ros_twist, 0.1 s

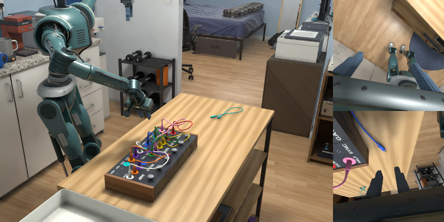R 468 -315 914, 18 52 -83, -94 35 1, 28. L 331 252 1267, 0 0 -100, 0 -100 0, 110. Base. Camera 622 -1843 1621, -3 91 -41, 100 4 1

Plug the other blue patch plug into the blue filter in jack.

right_twist: {linear: {x: 0.000, y: -0.041, z: -0.135}, angular: {x: -0.07, y: 0.11, z: -0.34}}
right_gripper: {position: 0.028}
left_twist: {linear: {x: 0.000, y: 0.000, z: 0.000}, angular: {x: 0.00, y: 0.00, z: 0.00}}
left_gripper: {position: 0.110}
cmd_vel: {linear: {x: 0.000, y: 0.000}, angular: {z: 0.00}}
